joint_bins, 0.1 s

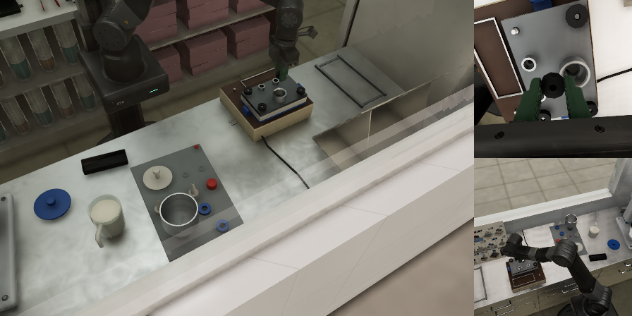R joints -49 42 68 0 70 -33, 486 388 188, 0 -1 -100, 99 -14 0, 26. Torso joints 491. Base. Camera 1285 -295 1099, -50 34 -80, 52 85 3

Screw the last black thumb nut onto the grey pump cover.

121 131 126 128 126 109 0 128 128 128 128
